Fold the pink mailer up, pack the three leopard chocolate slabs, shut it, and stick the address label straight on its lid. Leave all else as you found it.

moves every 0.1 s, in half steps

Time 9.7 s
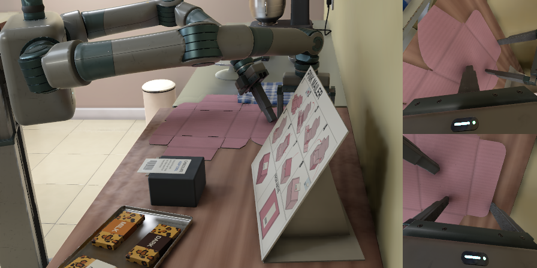C522 R567652617498600500597501478128e495573576 L548653642539577449540436434000e466576737

R470460515
R463454517
R456450519
R444452522
R436460522
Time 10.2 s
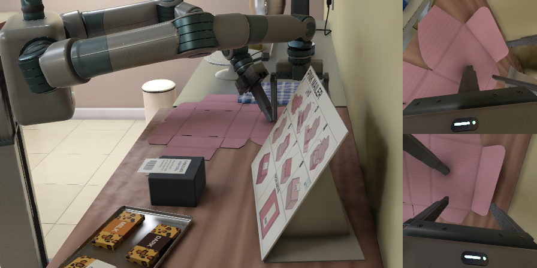C522 R563642618500600500597500477128e493566571 L547653642539577449540436434000e466577737

R433472523
R437486521
R467504515
R502518507
R528534500
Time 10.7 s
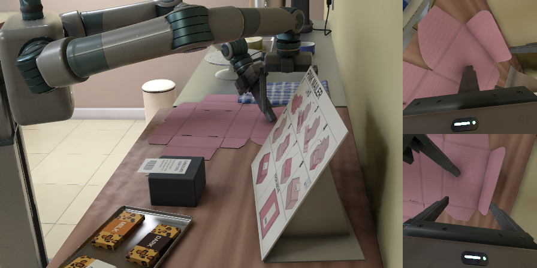C522 R557638619500600500597500477128e491562567 L547653642539577449539436434000e466577737

R542542498
R556536494
R568530493
R559544494
R540560491
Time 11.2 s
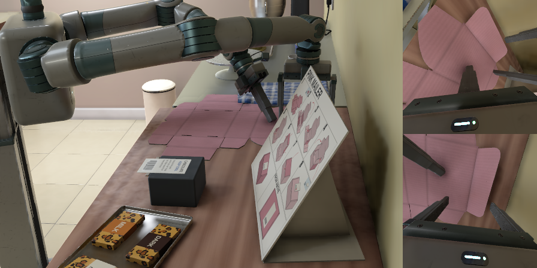C522 R568644618496600501598504479128e495570579 L547653642539577449540436434000e466577737

R511558496
R493538499500500500466
R490500502
R492474504500500500460
R499466514498500496460
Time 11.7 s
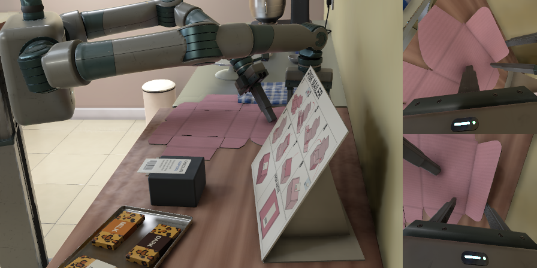C522 R569649618496600501598504479069e496574579 L547653642539577449540436434000e466577737

R500472528499500492460e498472512
R503488554498500493460e501488537
R507500570499498494466e506500559
R505506563
R504506542
